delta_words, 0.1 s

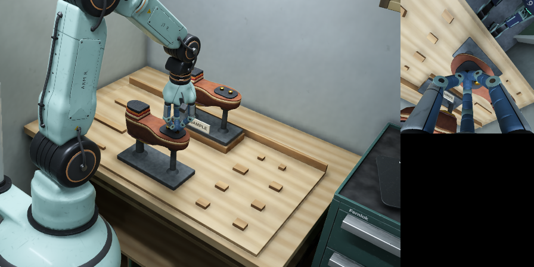R -11 754 1124, 0 100 0, -93 0 36, 0, tips 0 -7 147, 7 4 147, -6 4 147. Base. Camera 962, 4 57 82, 100 -7 0

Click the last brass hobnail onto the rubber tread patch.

R down 3t500504498i494497497m506496497
